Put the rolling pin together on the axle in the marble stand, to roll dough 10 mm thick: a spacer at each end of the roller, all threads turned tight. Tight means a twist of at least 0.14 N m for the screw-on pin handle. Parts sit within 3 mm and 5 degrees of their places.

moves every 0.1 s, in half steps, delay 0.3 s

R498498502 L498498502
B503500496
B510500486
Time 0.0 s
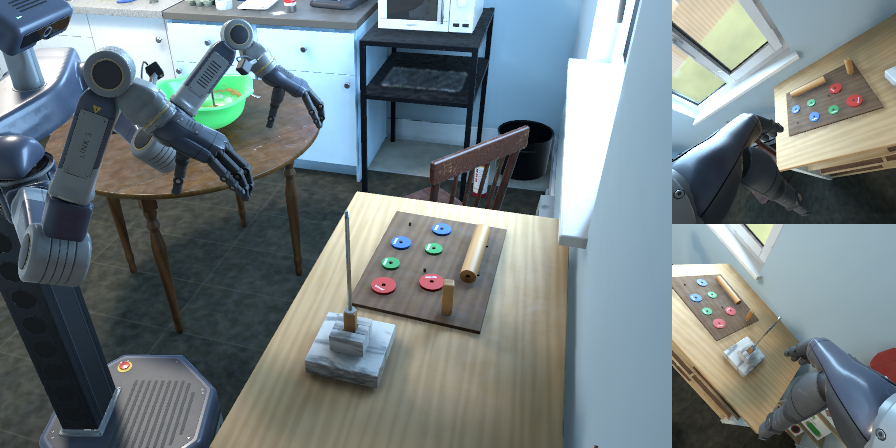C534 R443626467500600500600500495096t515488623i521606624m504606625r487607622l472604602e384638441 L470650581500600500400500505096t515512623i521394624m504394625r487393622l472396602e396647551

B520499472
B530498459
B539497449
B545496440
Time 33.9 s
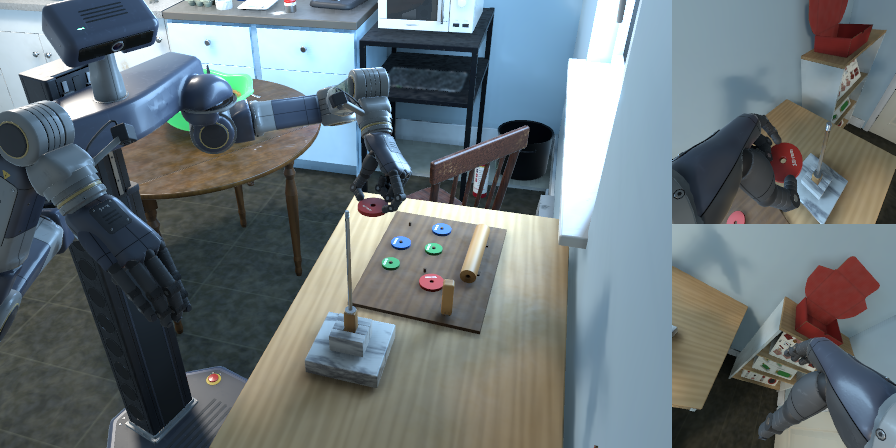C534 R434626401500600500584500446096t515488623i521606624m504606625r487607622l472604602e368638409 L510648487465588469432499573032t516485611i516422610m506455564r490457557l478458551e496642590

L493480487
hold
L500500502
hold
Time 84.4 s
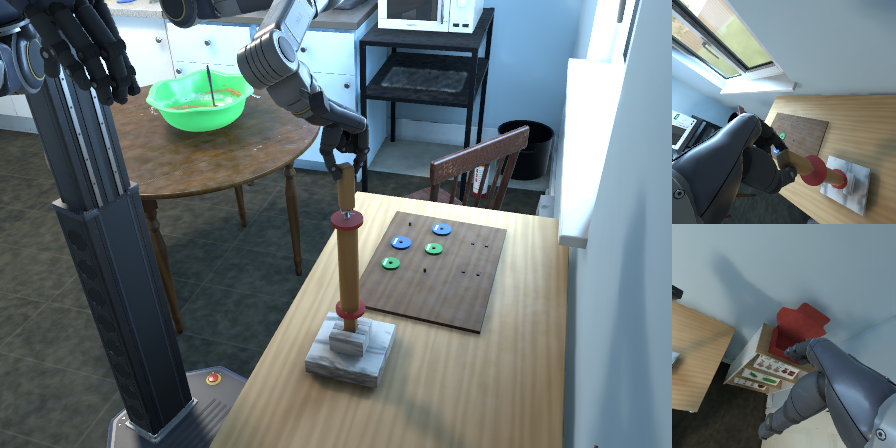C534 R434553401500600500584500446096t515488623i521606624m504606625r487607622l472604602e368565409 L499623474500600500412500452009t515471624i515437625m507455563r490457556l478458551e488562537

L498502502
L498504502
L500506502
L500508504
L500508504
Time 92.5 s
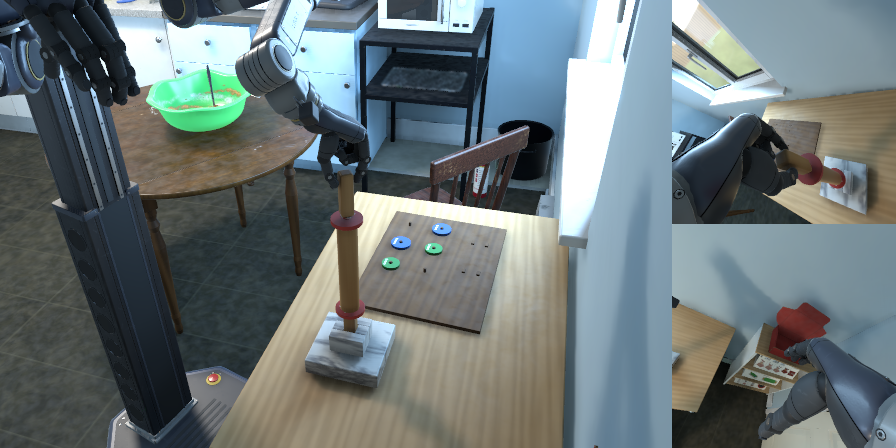C534 R434553401500600501584500446096t515488623i521606624m504606625r487607622l472604602e368565409 L499627473500600500403500477012t516473624i515435626m507457574r490460566l479461560e488554541

L498500504498606502500t500491497i501511496m500500497r500500497l500500497e522500600
L498500502498604500500t500486496i502515495l501500497e515506589
L500498502498592500500m500500497r500500497e508508571
L500498504498578500500m500500497r500500497l501499498
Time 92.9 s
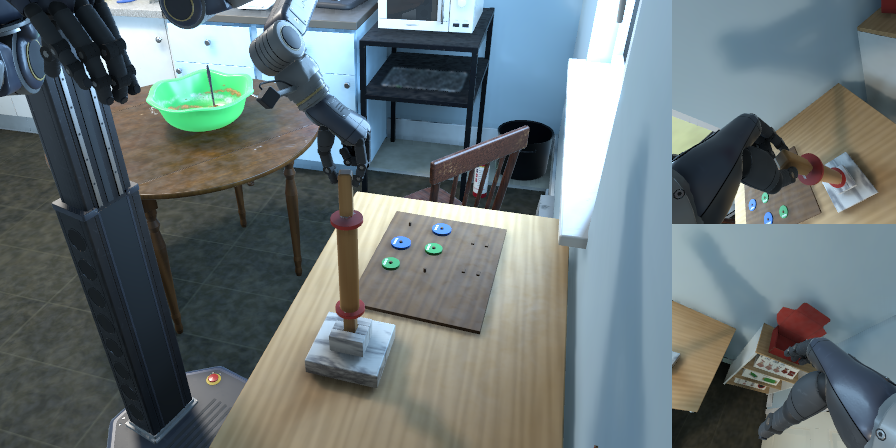C534 R434553401500600500584500446096t515488623i521606624m504606625r487607622l472604602e368565409 L499627474500600501415499553011t516472624i515437625m507457573r490460565l478461559e494552561

L500498502498572500500t501486496m500500497l501500498
L500498502498568500500m500500497r500500497l500500498e511552533
L500498502498568500500m500500497r500500497l500500498
L500496502498568500500e511592509
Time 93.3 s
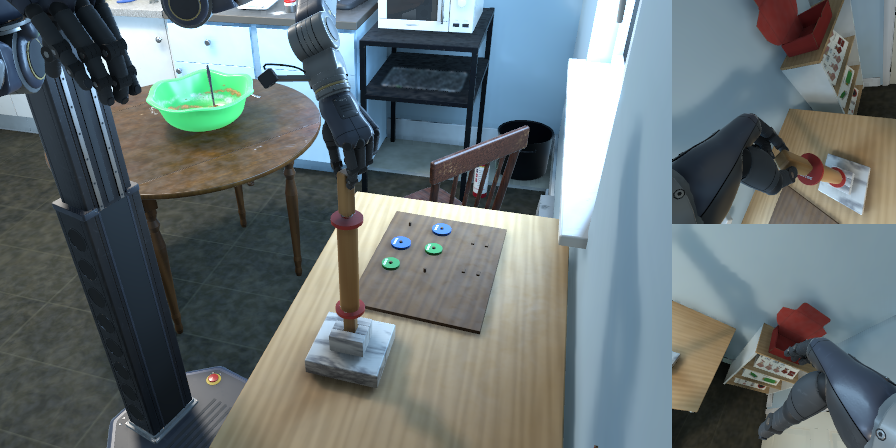C534 R434553401500600500584500446096t515488623i521606624m504606625r487607622l472604602e368565409 L499627474500600501462499593010t516472624i515437625m507456569r490460561l479460555e496556574

L500498502500574500500m500500497r500499497l500499498
L500498504500582500500
L498498504500588500500m500500497l500499498
L498498502500596500500e497526415
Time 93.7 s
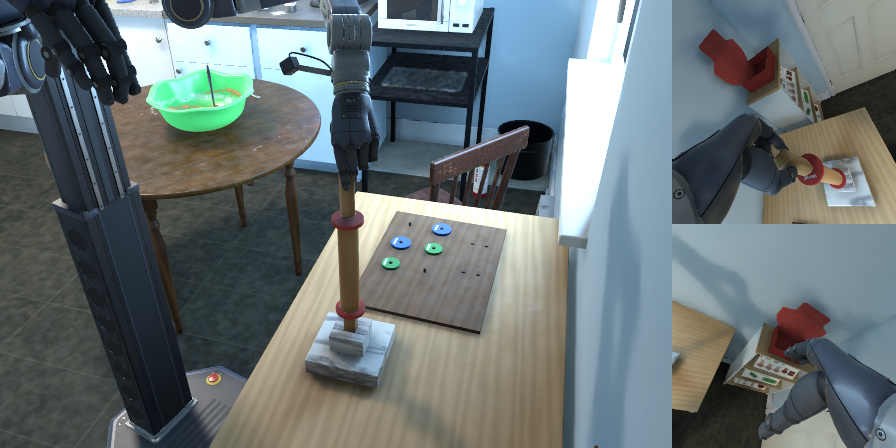C534 R434553401500600500584500446096t515488623i521606624m504606625r487607622l472604602e368565409 L499627474500600500514500599010t516471624i515437625m507456566r490460558l479460553e498573577

L498498502500606498500t500486496m500499498r499499499l500499499
L498498502500610498500
L496498502500598500500e470482375
L496496502500558500500r500498499
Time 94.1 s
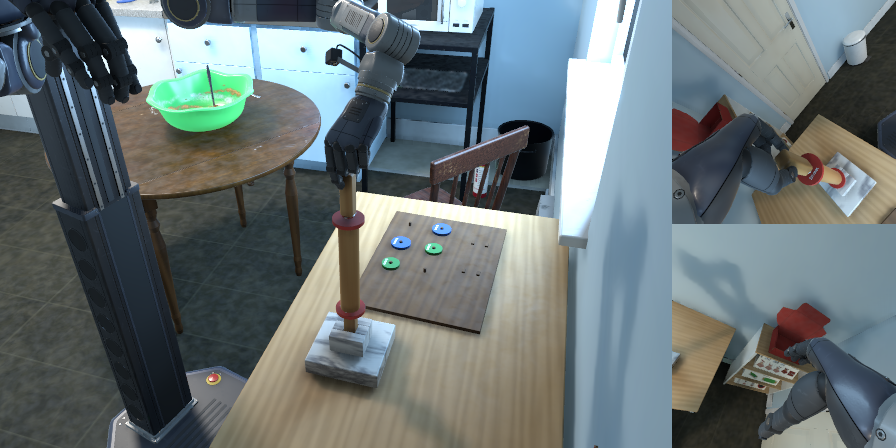C534 R434553401500600500584500446096t515488623i521606624m504606625r487607622l472604602e368565409 L499627474500600500576500565010t516471624i515437625m507456563r490459557l478459551e497580561

L498496504500520498500
hold
hold
hold
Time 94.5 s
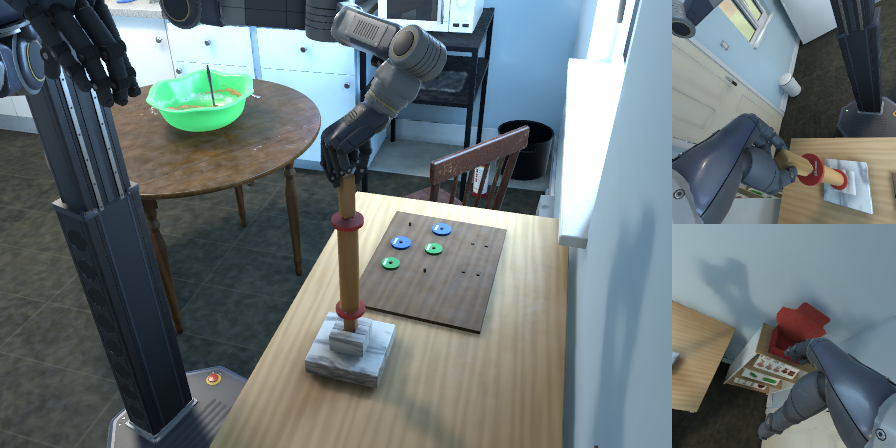C534 R433553401500600501584501446096t515488623i521606624m504606625r487607622l472604602e368565409 L499627473499600499597501524010t516471624i515437625m507455562r490457556l478458551e493578545

hold
L498498502500496498500t500493498i501507498
L498498502500492498500t499500500i500500501
L498498504500486500500t500501500i500498500
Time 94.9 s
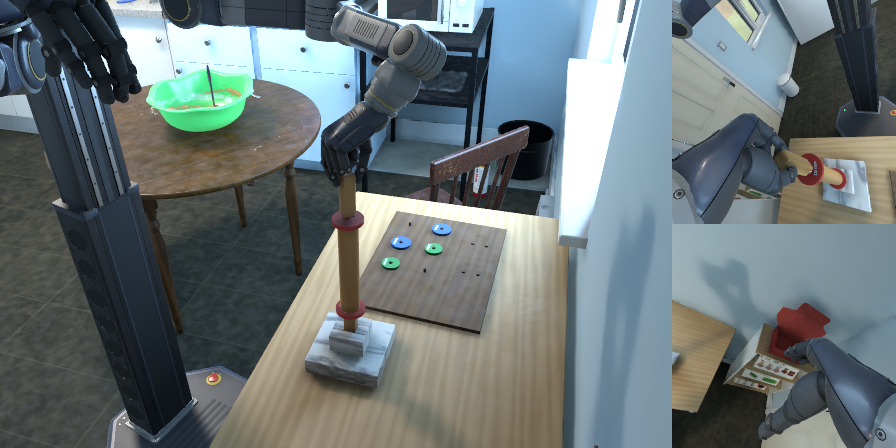C534 R434553401500600500584500446096t515488623i521606624m504606625r487607622l472604602e368565409 L499627474499600500597501524010t516471624i515437625m507455562r490457555l478458551e493578545

L498498506500474500500t500503500i500498500
L500500506500442500500t501504500i500497499
L502500506500410500500t500506500i500493500m500501503r500501502l500501501e522506598
L500498506500394500500m500501507r500504504l501503503
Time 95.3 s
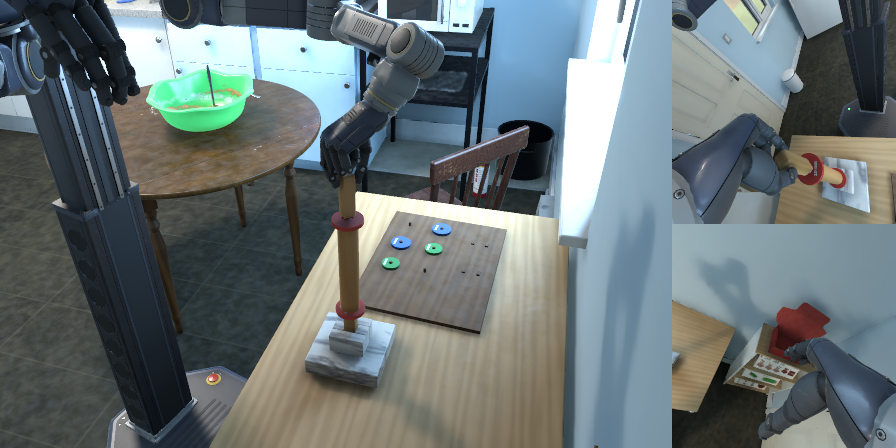C534 R433553401500600501584500446096t515488623i521606624m504606625r487607622l472604602e368565409 L499627473500600500593500536013t515473624i515435626m507455562r490457555l478458551e494579549

L498498506498392500500m500502507r500501505l500501504
L496496502496404500500m499500506r500501503l500501503e504460571
L496498502498416502500m499500505r500499505l500500502e499434544
L496500502498424502500l500500503
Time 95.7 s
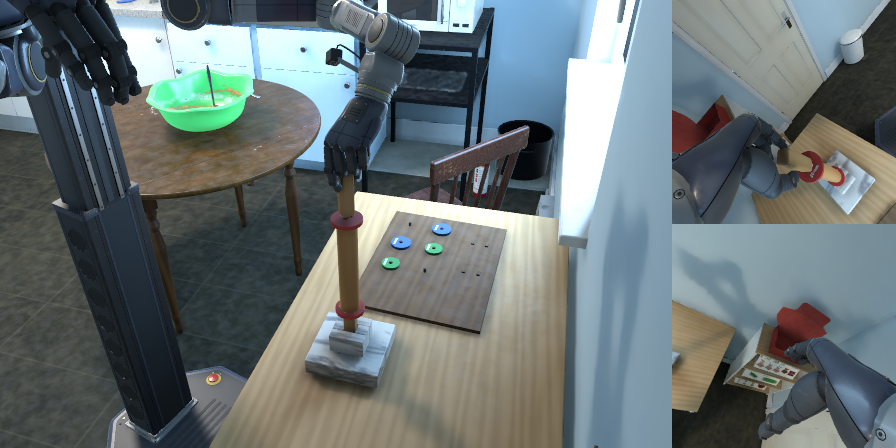C534 R434553402500600500584500446096t515488623i521606624m504606625r487607622l472604602e368565409 L499627474501600501545499589021t515479624i515428626m507457568r490459559l478461554e498578571

L498500500498428500500e492426503
L498498500500430500500m500499501r500500502l501500502
L498498504500432502500l501500502e490446473
L496500504500428502500r500501501e495472467
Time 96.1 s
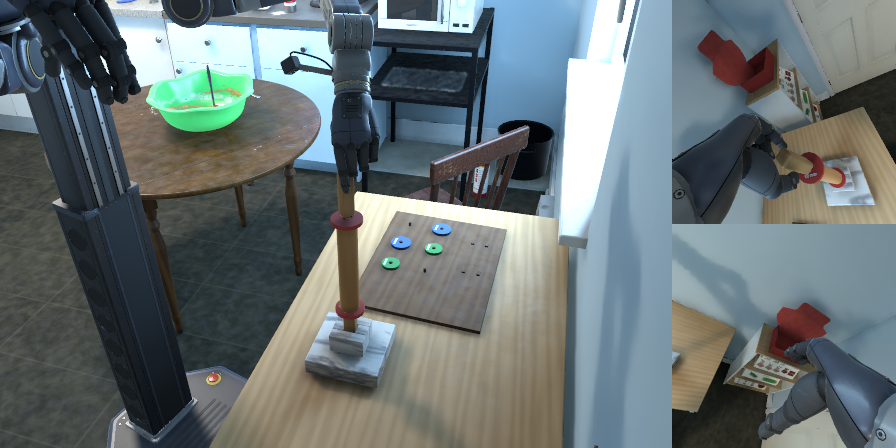C534 R434553401500600500584500446096t515488623i521606624m504606625r487607622l472604602e368565409 L499627474500600500487500599022t515479624i515427626m506457573r490459564l478460557e497563577

L498500502500420500500m500500501r500501501l500500501
L500498502500414498500
L500498502500404500500e486486417
L498498500500394500500
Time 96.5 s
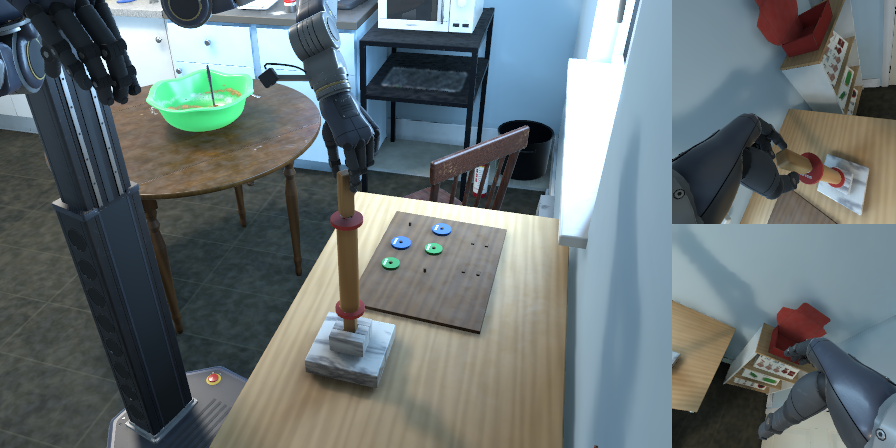C534 R434553401500600500584500446096t515488623i521606624m504606625r487607622l472604602e368565409 L499628474500600500437499578022t515479624i515427626m506456574r490459566l479460559e495554570

L498498500500390500500e476506394
L498500502502390500500
L498500506502390500500e469526403
L496500506502408502500
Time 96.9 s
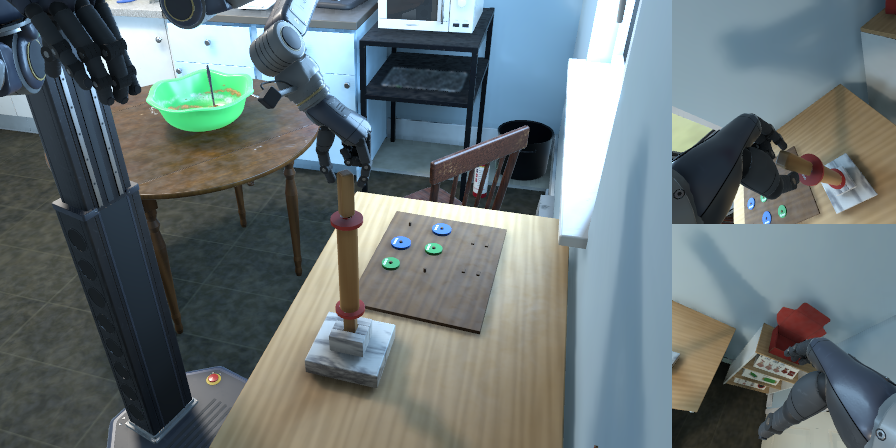C534 R434553401500600500584500446096t515488623i521606624m504606625r487607622l472604602e368565409 L499627473500600499401500513022t515479624i515427626m506457574r490460566l478460559e491552551

L496500506502450502500
hold
hold
L500500506500500500500
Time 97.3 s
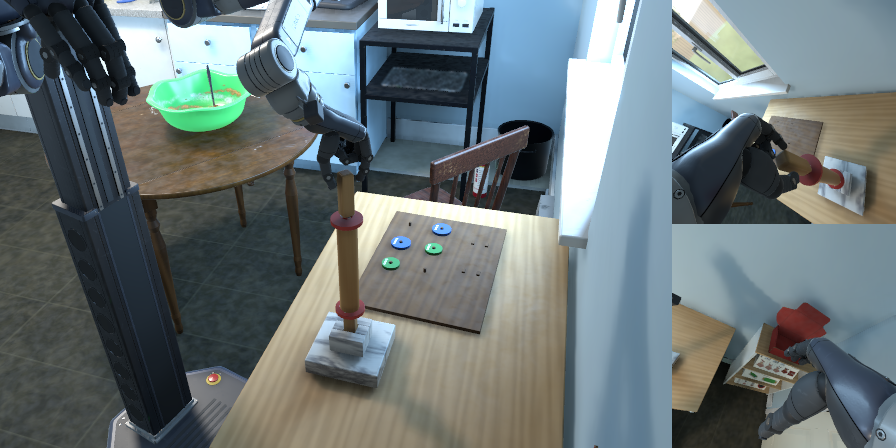C534 R433553401500600501584500446096t515488623i521606624m504606625r487607622l472604602e368565409 L499627473500600500412500452022t515479624i515427626m506457574r490460566l478460559e487557536

L500500504500502500500t500495500i500506500
L498500502500506500500
L498498502500510500500i500506500
L500498504500516500500t500496500i500506500
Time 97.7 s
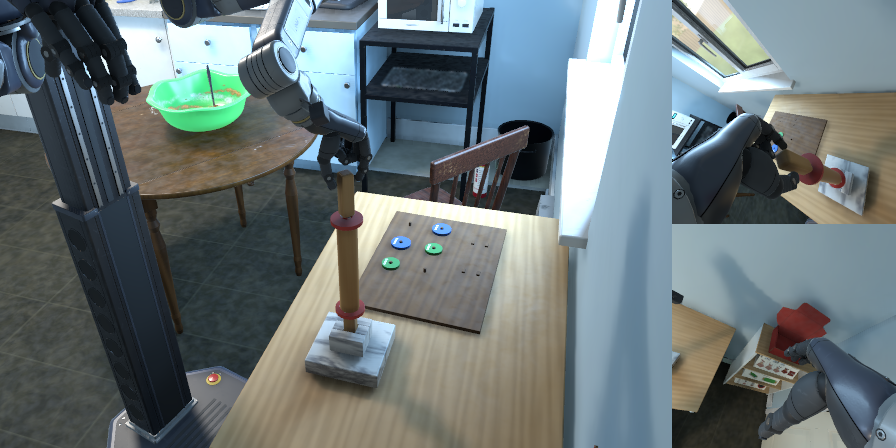C534 R434553401500600500584500446096t515488623i521606624m504606625r487607622l472604602e368565409 L499627474500600500412500452021t515478624i515428626m506457574r490460566l478460559e487557536

L502498506500534500500t500496500i500506500e508486525
L500498506500568500500t500496500i500506500
L500498506498596500500t500499500i500503499e526476578
L500500504498608500500t500494498i501508497m500500499r500500499
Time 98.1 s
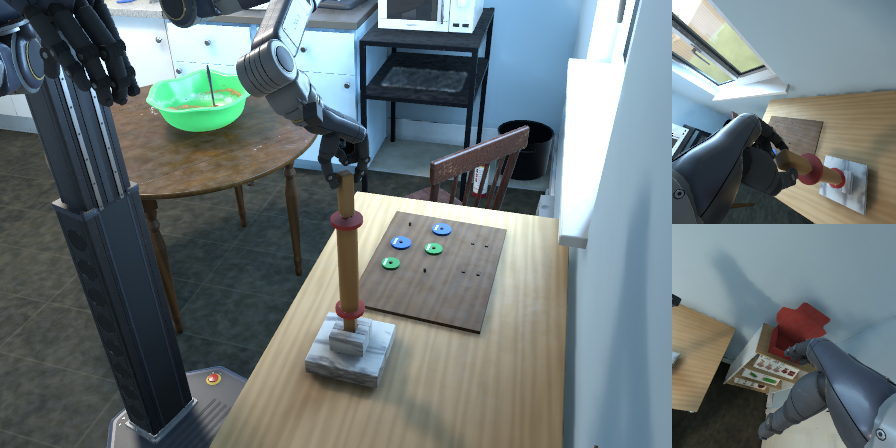C534 R433553401500600501584500446096t515488623i521606624m504606625r487607622l472604602e368565409 L499627473500600500406500466012t515473624i515436626m506457574r490460566l478460559e488556539

L498500506500608500500t500488497i502513496m500500497r500500497l501500497e524494598
L498498504500606500500t500485496i503515495e518502598
L498498502498600500500m500500497r500500497e511506585
L498498502498586502500t500485496m500500497r500500497l501500498e507508565
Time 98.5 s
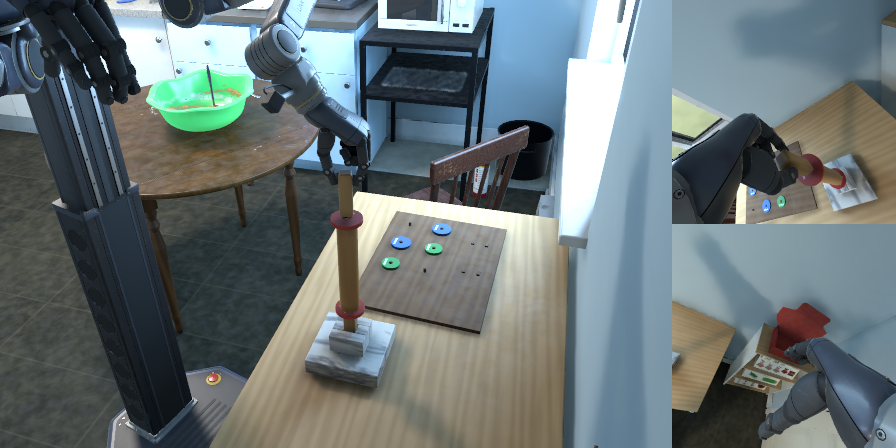C534 R434553401500600500584500446096t515488623i521606624m504606625r487607622l472604602e368565409 L499628474500600501409500541011t516473624i515437625m506456573r490460565l479460558e493552558

L500498502498574502500m500500497l500500498
L500498502498570502500m500500497r500500497l500500498
L500498502498568500500m500500497l500500498
L500498502498568500500m500500497r500499497l500499498
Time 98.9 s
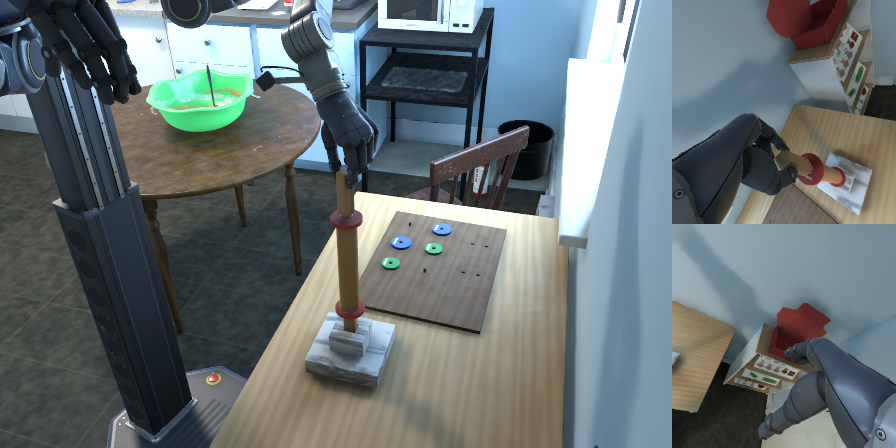C534 R434553401500600500584500446096t515488623i521606624m504606625r487607622l472604602e368565409 L499628474500600501454499589010t516472624i516438625m506456569r490460561l479460555e495554573

L500498502498570500500e510592503
L500498502500576500500m500500497r500499498l500499498
L500498504500582500500
L498498502500590500500
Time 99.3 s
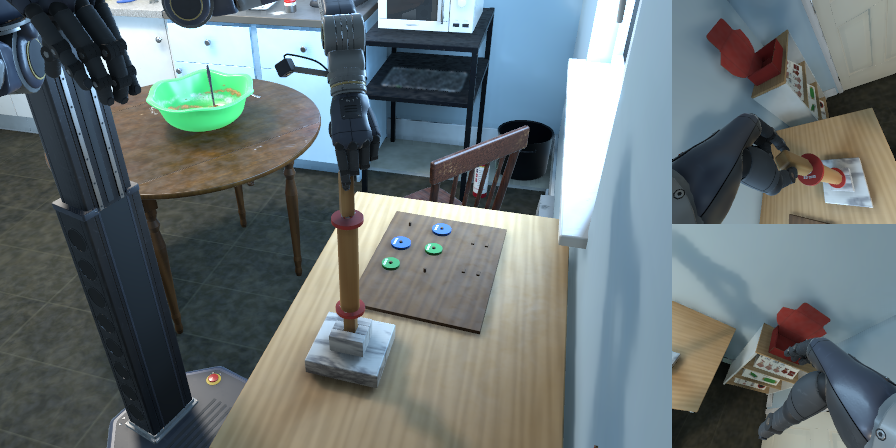C534 R434553401500600500584500446096t515488623i521606624m504606625r487607622l472604602e368565409 L499628474500600500504500600010t515472624i516438625m506456566r490459558l479460553e498570577

L498498502500600498500t501485496i501514496m500499499r499499499l500499499e495520407
L498498502500608498500
L498498502500610500500
L496498502500588500500e469484389
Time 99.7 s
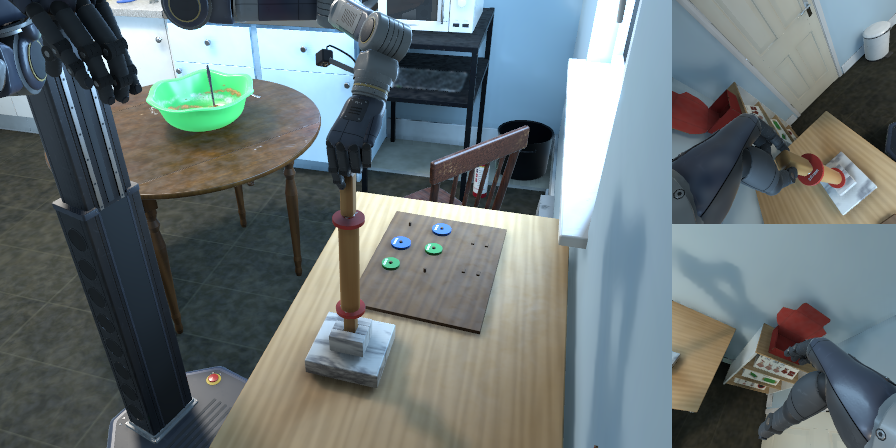C534 R434553401500600500584500446096t515488623i521606624m504606625r487607622l472604602e368565409 L499628474500600500565500576010t515472624i516438625m506456563r490459557l478459551e498580565

L496498502500546498500
hold
hold
hold
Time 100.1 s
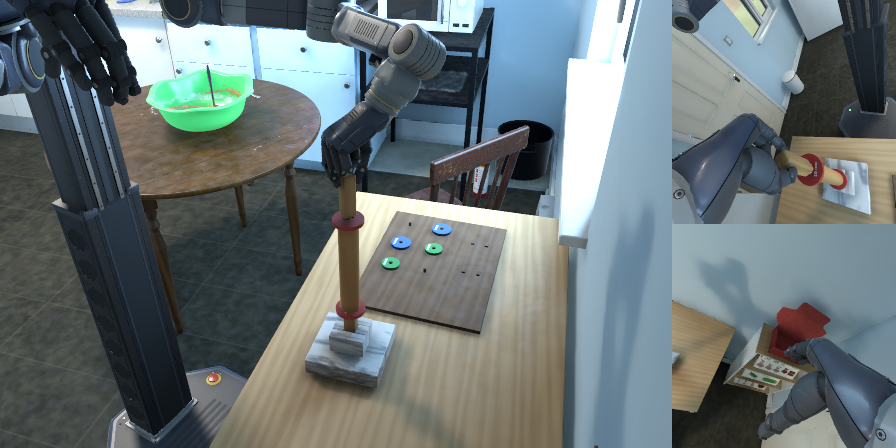C534 R434553401500600501584500446096t515488623i521606624m504606625r487607622l472604602e368565409 L499628473499600499597501525010t516472624i515438626m506455563r490458556l478458551e493579545

hold
L500498502500496500500t501488497i502513496r500499500
L498498502500492500500t500495499i501505499
L498498504500486500500t500501500i500499500r500501500
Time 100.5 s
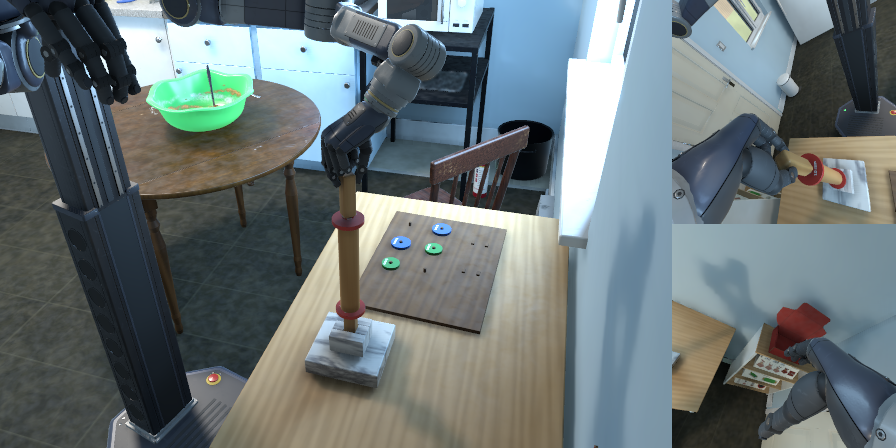C534 R434553402500600500584500446096t515488623i521606624m504606625r487607622l472604602e368565409 L499628474500600500597500524010t516472624i515438626m506455563r490458556l478458551e493578545

L498498506500474500500t500502500i500498500r500501500
L500500506500440498500t500503500i499497500e521506566
L502500506500408498500t500504500i499496500
L500498506498394500500t500507500i500491500m500502503r500500503l500501503e518500606
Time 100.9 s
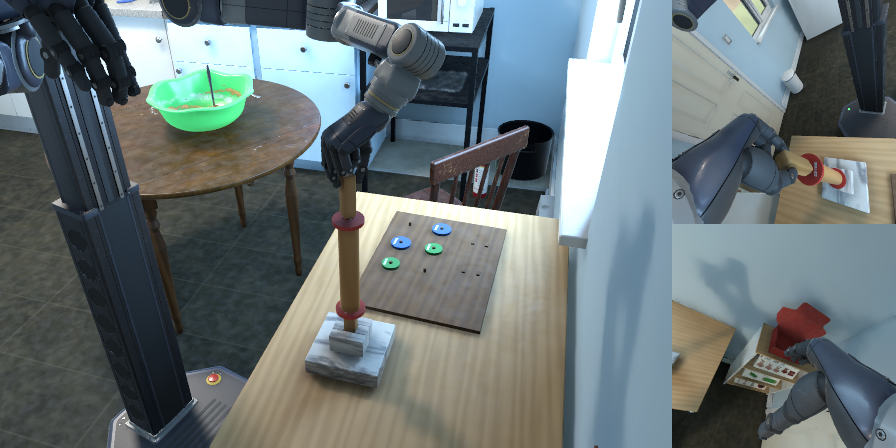C534 R433553401500600501584500446096t515488623i521606624m504606625r487607622l472604602e368565409 L499627473500600500593500535013t515474624i515436626m506455563r490458556l478458551e494579549

L498496504498394502500t500504500i500493500m500502505r500501503
L496496504498404502500m500501507r500501507l501502506e502456570
L496496502498416500500i500499499m500500506l500501503
L498500500498424500500m500499506l500500503e494424522
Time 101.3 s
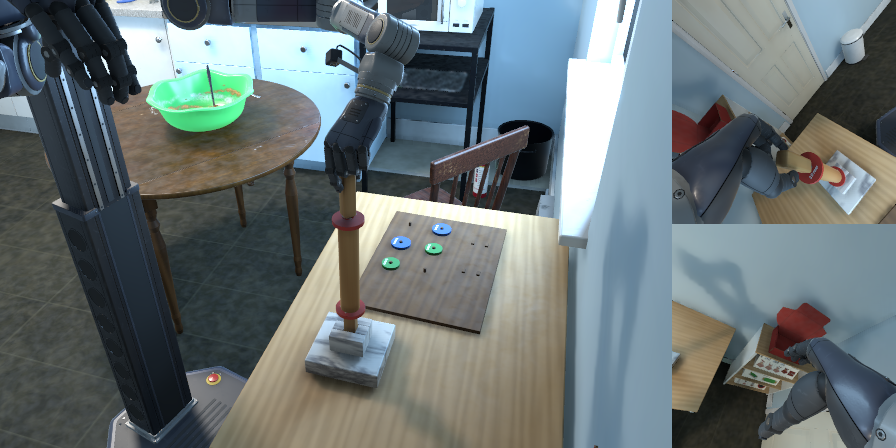C534 R434553402500600500584500446096t515488623i521606624m504606625r487607622l472604602e368565409 L499628474500600501545499589022t515479624i515428626m506457566r490459559l478459553e498579571

L498500500498428500500m500500502r500500502l500500502
L498498502500430500500m500500502r500500502
L496498504500432502500r500500502e492452473
L498500504500428502500l501500501e497478466
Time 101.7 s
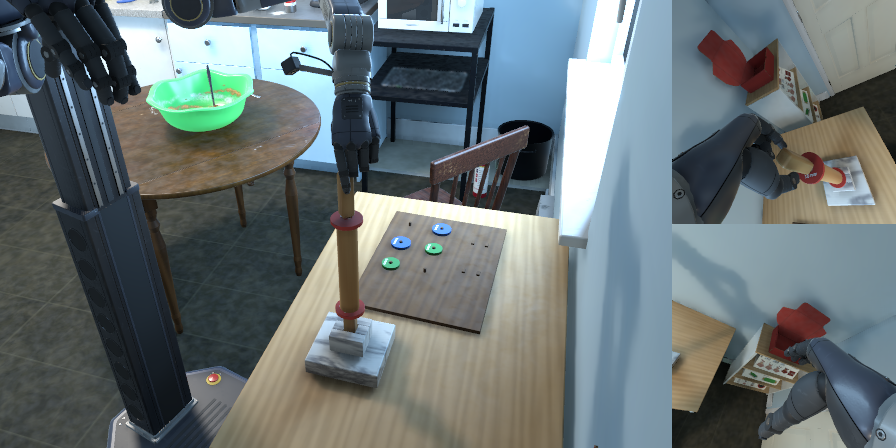C534 R434553401500600500584500446096t515488623i521606624m504606625r487607622l472604602e368565409 L499628474500600500487500599023t515480624i515427625m506457573r490460564l478460557e497562577

L500500504500420500500
L500498502500414498500
L498498500500404500500l500501501e487488413
L498498500500394500500
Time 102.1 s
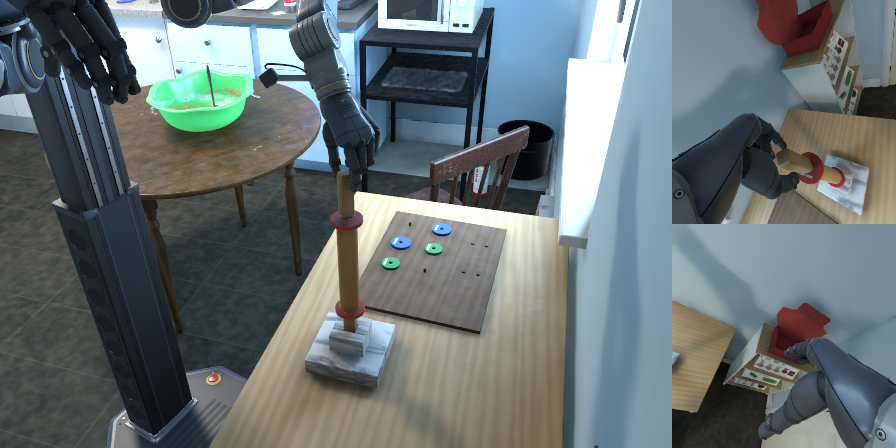C534 R434553401500600500584500446096t515488623i521606624m504606625r487607622l472604602e368565409 L499628474499600500437499578023t515480624i515427625m506457574r490460566l479460559e495554570

L500498502500390500500e476504396
L498500502502390500500
L498500504502390500500
L496500506502408500500e472528424
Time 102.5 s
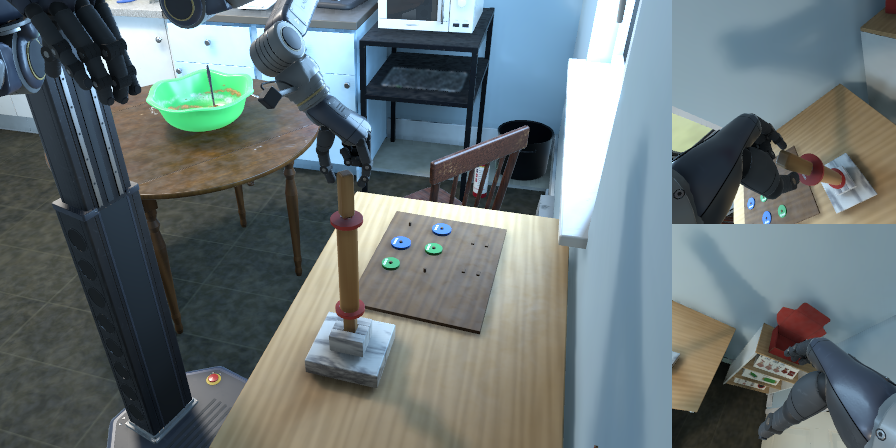C534 R434553401500600500584500446096t515488623i521606624m504606625r487607622l472604602e368565409 L499627474500600499401500513023t515480624i515427625m506457574r490460566l478461560e492553551

L496500506502450500500
L498500506
hold
hold
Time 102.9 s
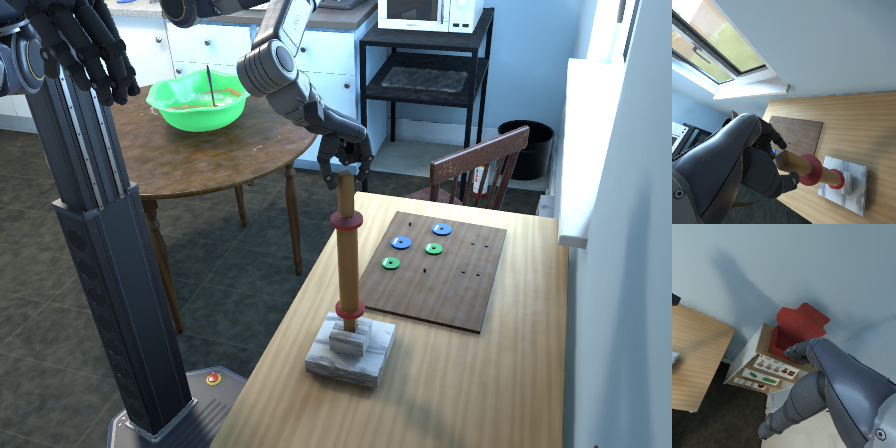C534 R434553401500600500584500446096t515488623i521606624m504606625r487607622l472604602e368565409 L499627473501600500412500452023t515480624i515427625m506457574r490460566l478461560e487557536

hold
L498500502500504502500t500497500i500502500
L498500502500508500500t500495500i500504500
L500498502500514500500t500495500
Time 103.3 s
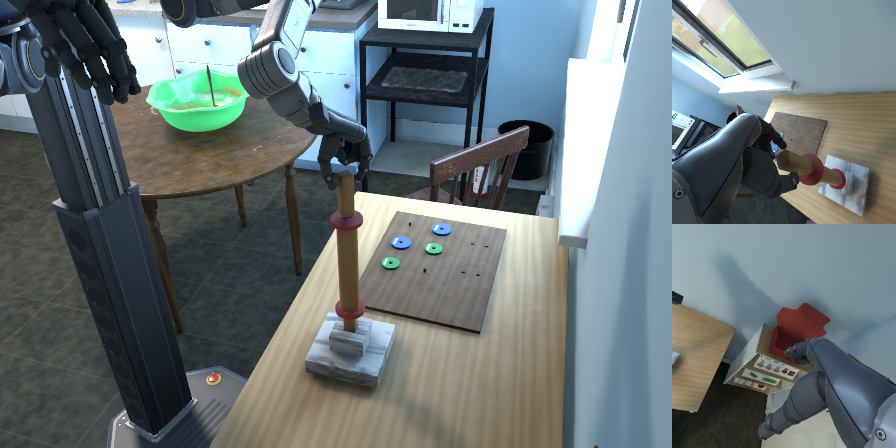C534 R434553401500600500584500446096t515488623i521606624m504606625r487607622l472604602e368565409 L499627474500600500412500452023t515480624i515427625m506457574r490460566l478461560e486557536

L500498504500526500500t500495500i500504500
L500498504498558500500t500496500i500504500e516482545
L500498504498590500500t500496500i500504500
L500498506500606500500t500496500i500504500e527480590
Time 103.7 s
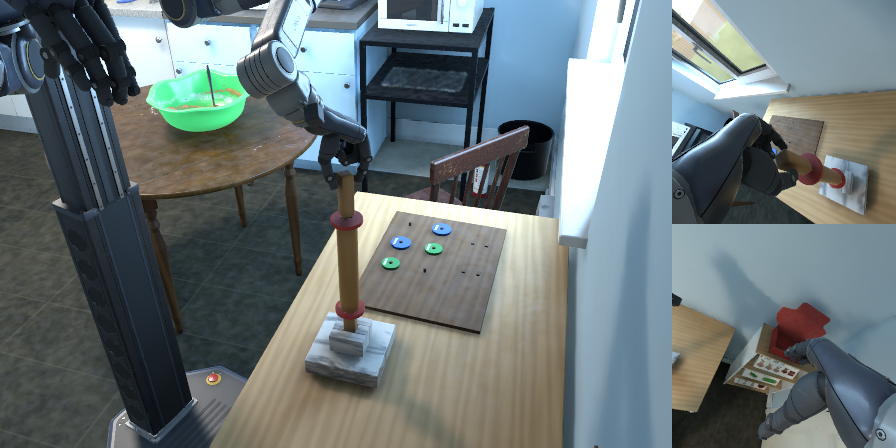C534 R433553401500600501584500446096t515488623i521606624m504606625r487607622l472604602e368565409 L499627473500600500407500463015t515474624i515430625m506457574r490460566l478461560e488556538

L500498506500608500500t499500500i500501500
L500500506500606500500t500495499i501506499r500500499l501500499e521500596
L498500504498604502500t500489497i502511497m500500497r500500497l501500497e515506591
L498500502498592502500t500485495i502514496e508506573
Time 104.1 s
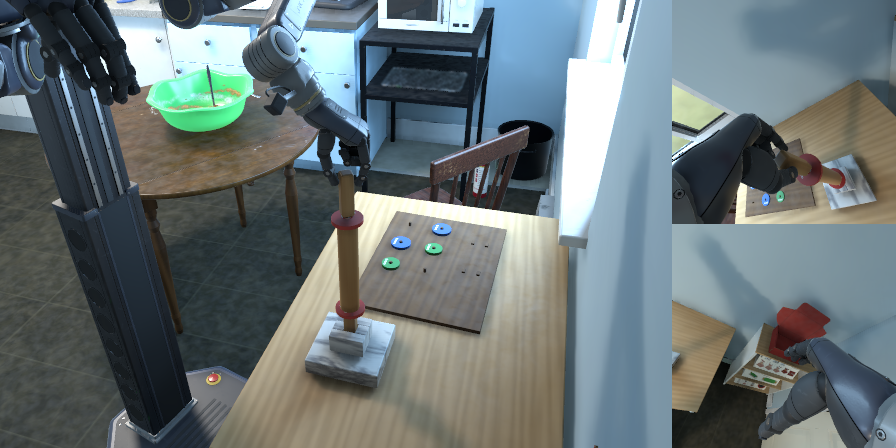C534 R434553401500600500584500446096t515488623i521606624m504606625r487607622l472604602e368565409 L499627474500600501406500535012t516472625i515432626m506457574r490460566l478461560e493552556

L500500502498578500500t500486496m500500497r500500497l501500497
L500498502498570500500t501486496i502513496m500500497r500500497l501499497
L502496502498568500500m500500497
L502498502498568500500m500500497r500500497l500500498
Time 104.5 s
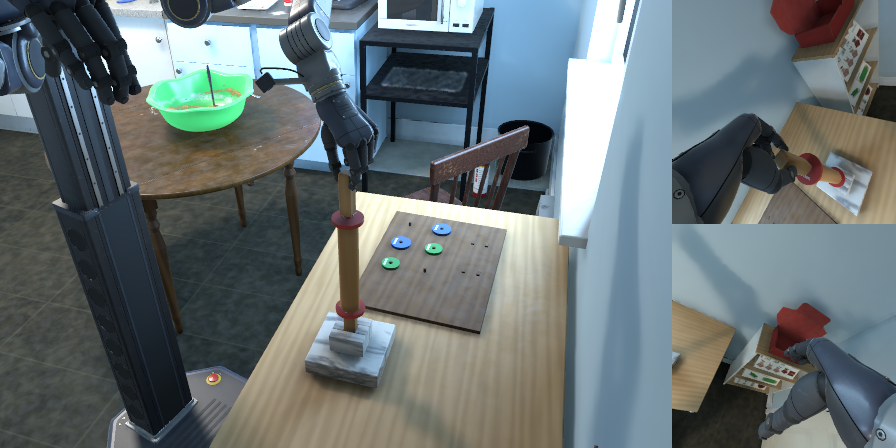C534 R434553401500600500584500446096t515488623i521606624m504606625r487607622l472604602e368565409 L499628474500600501451499587010t515470624i515434625m507457571r490460563l479461556e495554572

L500498502498568500500m500500497l500500498e511592509
L498498504500574500500m500500497r500499497l500500498
L498498504500582500500
L498498502500588500500m500499498r500499498l500499499
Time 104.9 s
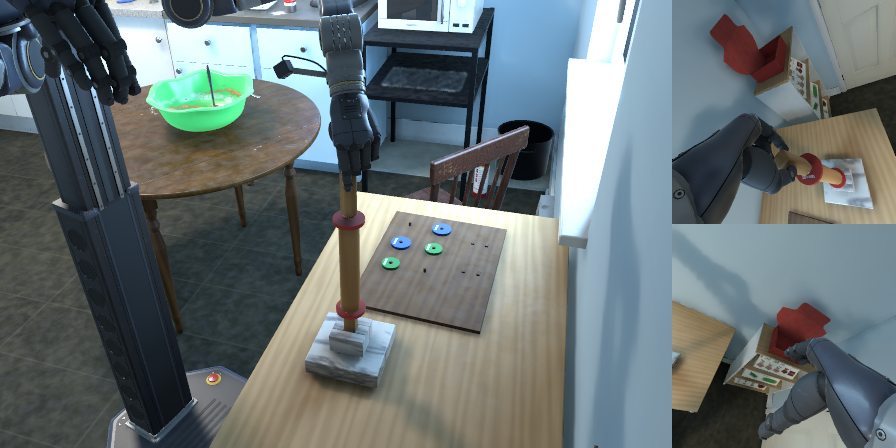C534 R434553401500600500584500446096t515488623i521606624m504606625r487607622l472604602e368565409 L499628474500600500500500600010t515470624i516434625m507457567r490460560l479461553e498569578

L498498500500596500500
L498498500500606498500e490504393
L498498502500610498500m500499498r499499499l500499499
L498498502500598498500
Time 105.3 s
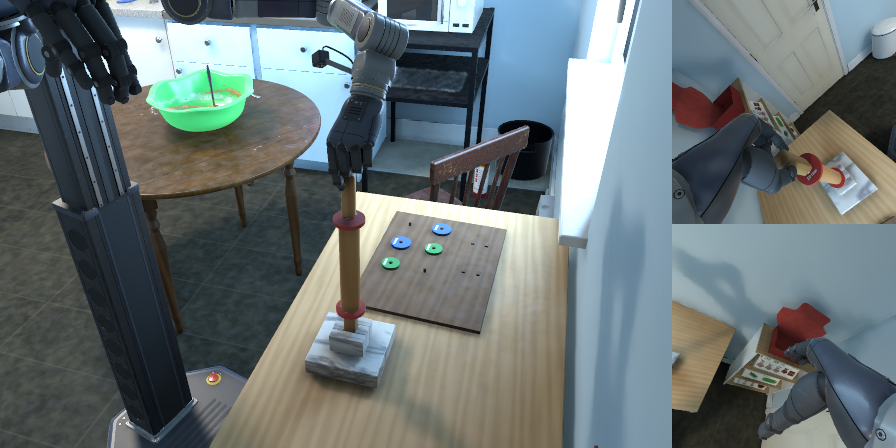C534 R434553401500600500584500446096t515488623i521606624m504606625r487607622l472604602e368565409 L499628474500600500561500579010t515470624i516435625m507456564r490459557l479460552e497581566

L496498502500558500500
L496496504500520500500r500498499
L499496508502504498500
hold
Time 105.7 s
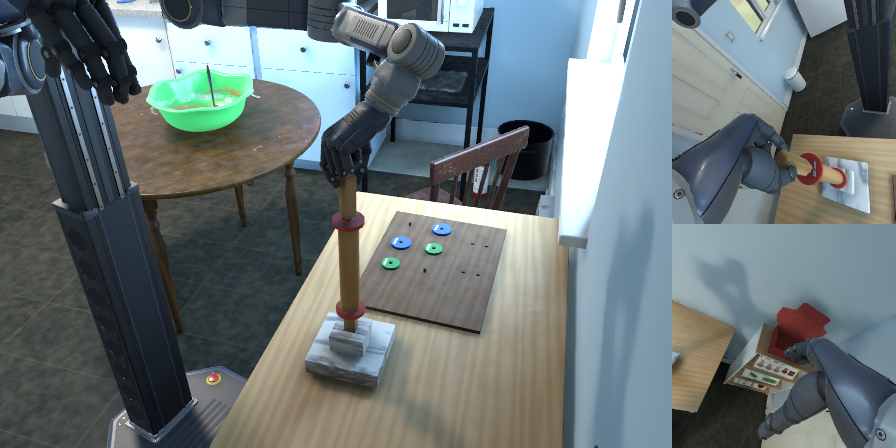C534 R434553401500600501584500446096t515488623i521606624m504606625r487607622l472604602e368565409 L499628473499600499597501526010t515470624i516435625m507455562r490458556l478459551e493579545

hold
L498498504500496498500t501489497i501510498
L498498502500492498500t500496499i500504499
L498498502500484500500t500501500i500499500e505494512
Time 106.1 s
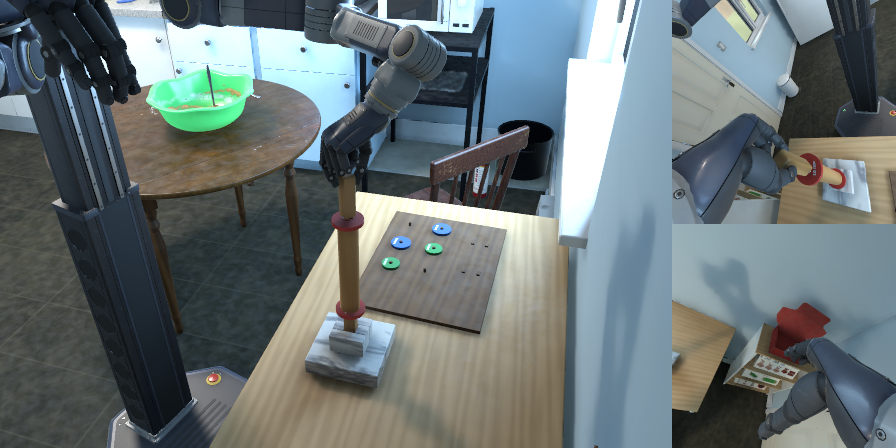C534 R434553402500600500584500446096t515488623i521606624m504606625r487607622l472604602e368565409 L499628474499600500597501524010t515470624i516435625m507455562r490457556l478459551e493579544

L500498504500474500500t500502500i500498500
L500498506500442500500t500503500i500497500
L500500506498408500500t500504500i500496500
L500500506498394500500t500507500i500496500m500501505r500500503l501502502e517500610
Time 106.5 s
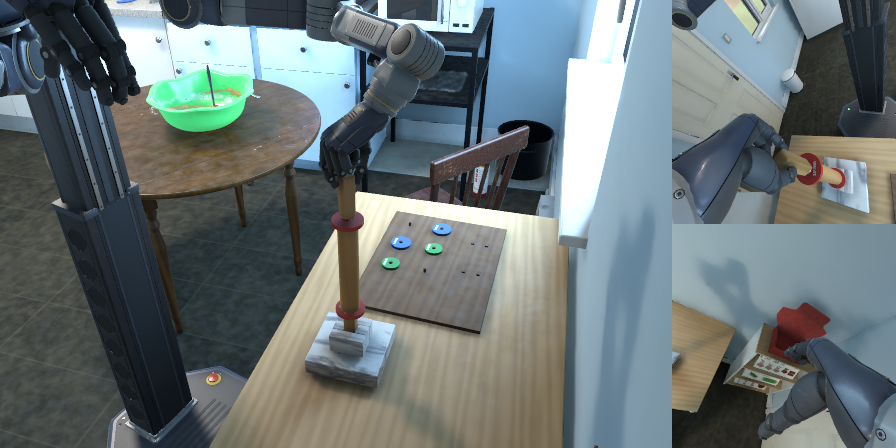C534 R433553401500600501584500446096t515488623i521606624m504606625r487607622l472604602e368565409 L499627473500600500593500536013t515472624i516433625m507455562r490457556l478459551e494578549

L500498506498394500500m500501506r500502506l500502505
L498496504498404500500m500500506r500504505l500501504e504456571
L496496502498416500500i499499500m500500506r500502505l500500503
L496500500498422500500m500500505r500499503l500499503e494426522
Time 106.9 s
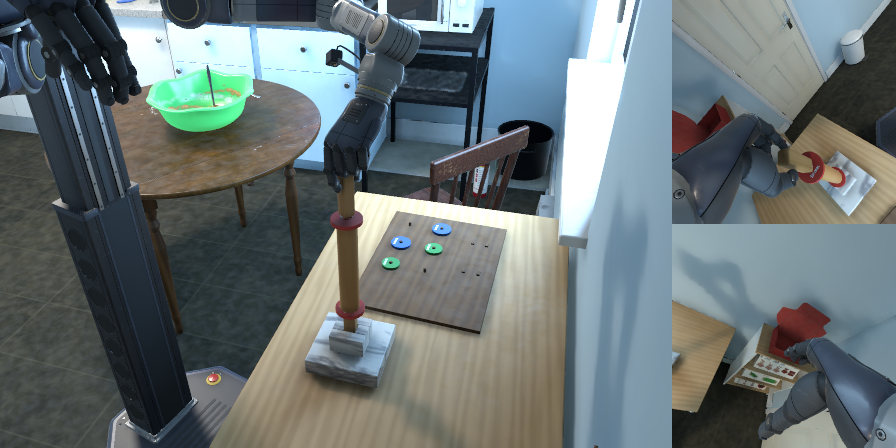C534 R434553402500600500584500446096t515488623i521606624m504606625r487607622l472604602e368565409 L499628474500600501545499589021t515478624i516429625m507456566r490457559l479460553e498578571

L498500500498428500500m500501504r500499503
L498498502500432502500m500500502r500500502l500500502
L498498504500432502500e492448473
L498500504500426500500r500501501e497472468
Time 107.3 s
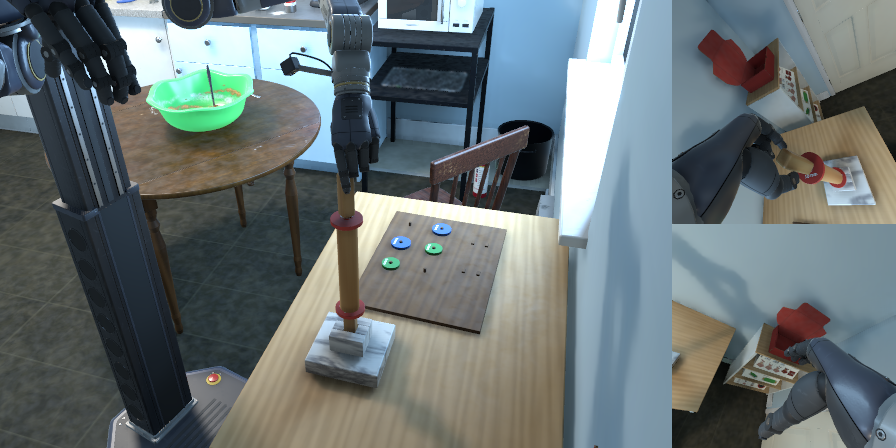C534 R434553401500600500584500446096t515488623i521606624m504606625r487607622l472604602e368565409 L499628474501600500487500599022t515479624i515428625m507456573r490459564l478460557e497563577

L498500502500420500500m499500501l501500501
L498500502500414500500
L500498502500404500500e487486415
L498498500500394500500l500501501
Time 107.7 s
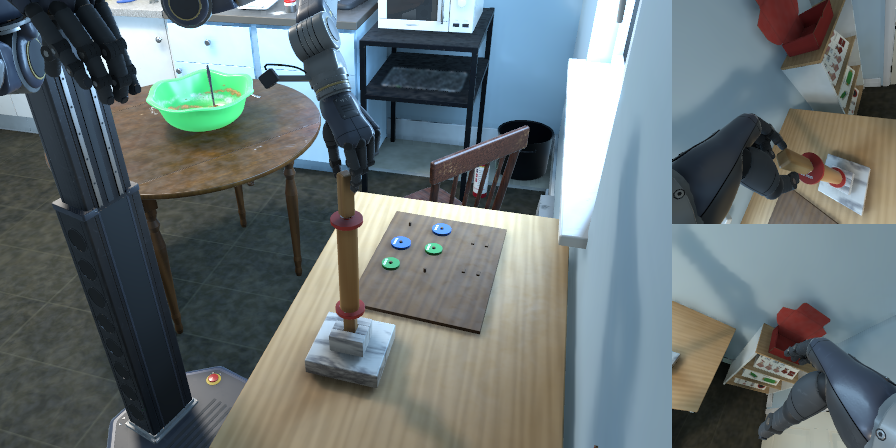C534 R434553401500600500584500446096t515488623i521606624m504606625r487607622l472604602e368565409 L499628474500600500437499578022t515479624i515427625m506456574r490460566l478460558e495554570

L498498500500390500500e476504394
L498500504502390500500
L498500504502390500500e467526403
L496502506502408500500
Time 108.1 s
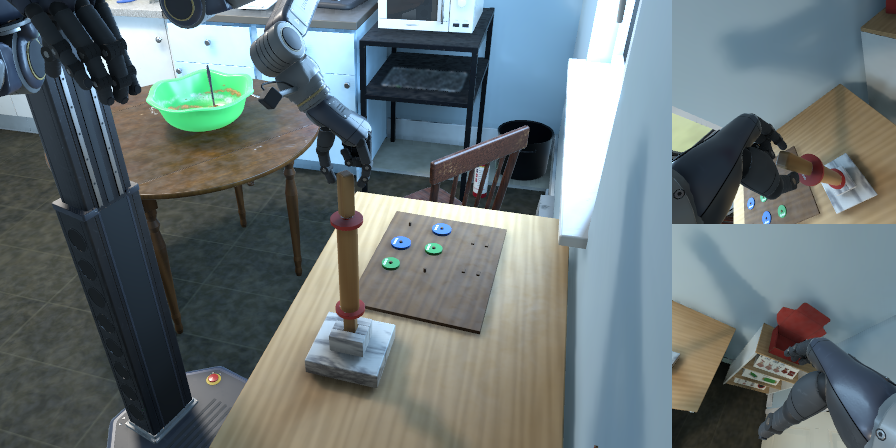C534 R434553401500600500584500446096t515488623i521606624m504606625r487607622l472604602e368565409 L499628473500600499401500513022t515479624i515427625m506457574r490460566l478461560e492553551

L496500506502450500500
hold
hold
hold
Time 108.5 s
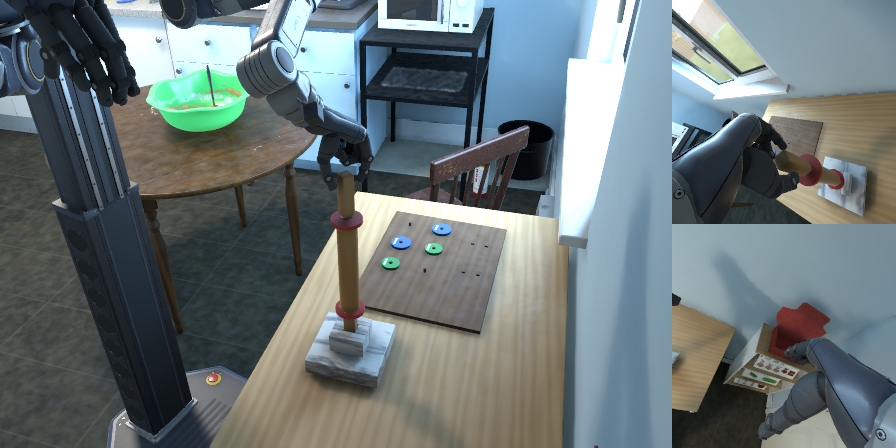C534 R433553401500600501584500446096t515488623i521606624m504606625r487607622l472604602e368565409 L499628473501600500412500452022t515479624i515427625m506457574r490460566l478461560e487558536

hold
L500498502500504500500t500498500i500502500
L500498502500508500500t500495500i500504500
L500498504500514500500
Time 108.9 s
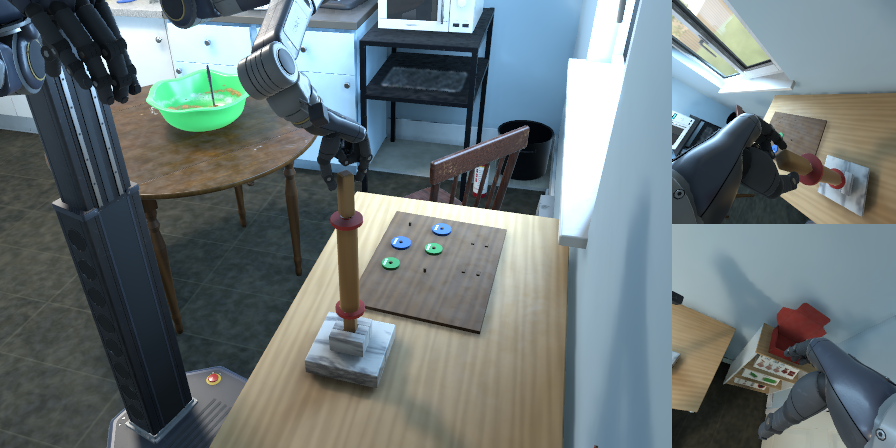C534 R434553402500600500584500446096t515488623i521606624m504606625r487607622l472604602e368565409 L499628474500600500412500452022t515479624i515427625m506457574r490460566l478461560e487558536

L500500504500526502500t500496500i500504500
L500500504500558502500t500496500i500504500e517480543
L500498506498590500500i500504500
L498498506498606500500t500496500i500504500e529480595
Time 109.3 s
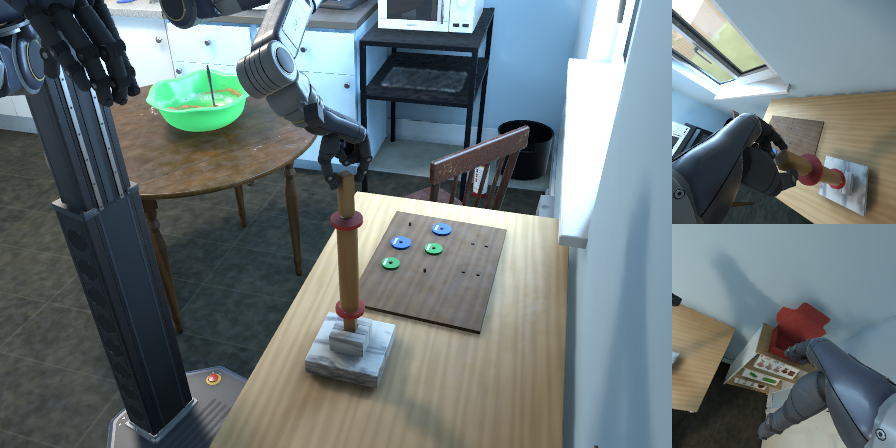C534 R433553401500600501584500446096t515488623i521606624m504606625r487607622l472604602e368565409 L499628473500600500407500463016t515474624i515431625m506457574r490460566l478461560e488557538

L498498506500608500500t499498499i500502499
L500498504500606500500t500493498i501507498m500500498r500500499l501500498e520500598
L500500502498604500500t500488497i502513497m500500497r500500497e513504587
L498498502498592500500t500487496i502514496l501500497e506504571
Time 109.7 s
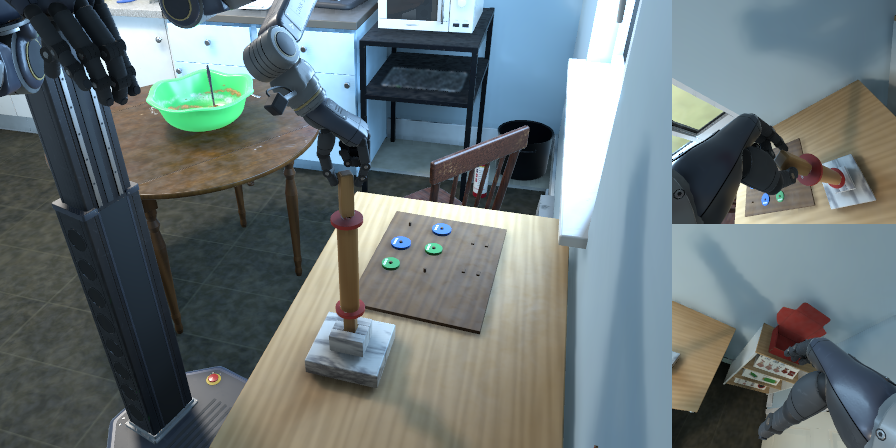C534 R433553401500600500584500446096t515488623i521606624m504606625r487607622l472604602e368565409 L499628474500600501406500535013t516473625i515433626m506457574r490460566l478461560e493553556

L498498504498578502500t500487496m500500497r500500497
L500498502498570502500t501486496m500500497r500500497l501500497e509534541
L502496502498568500500m500500497r500500497
L502496502498568500500m500500497r500500497l500499498
